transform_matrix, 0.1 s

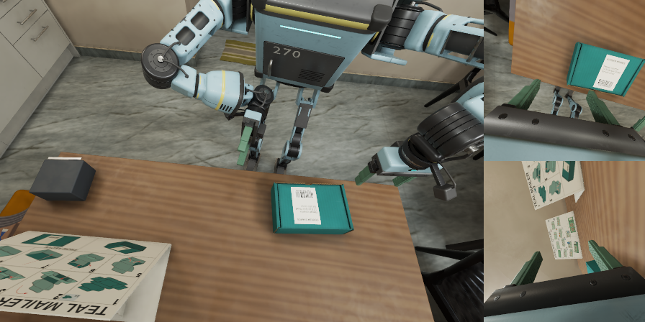R 498 -101 948, 99 -2 -11, -11 -3 -99, 90. L 501 258 1002, 1 0 -100, 25 -97 0, 89. Base. Camera 815 -38 1497, -48 -9 -87, -26 96 4
right matrix: -0.021 -0.109 0.994 0.498 -0.999 -0.026 -0.024 -0.101 0.028 -0.994 -0.108 0.948; gripper: 0.090
left matrix: 0.967 0.253 0.008 0.501 0.253 -0.967 -0.001 0.258 0.008 0.003 -1.000 1.002; gripper: 0.089
base: 0.000 0.000 0.000

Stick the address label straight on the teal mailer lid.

done
